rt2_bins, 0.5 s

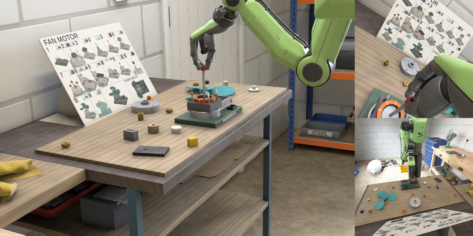R 483 -207 183, 0 0 -100, 97 -23 0, 6, tips 15 36 124, 24 57 126, 7 57 125, -10 43 56. Base. Camera -74 1239 491, 39 -87 -29, -92 -40 -4

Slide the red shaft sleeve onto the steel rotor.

0 128 128 123 129 128 128 255 128 128 128 128 128 128 128 128 128 128 128 128 128 128 128
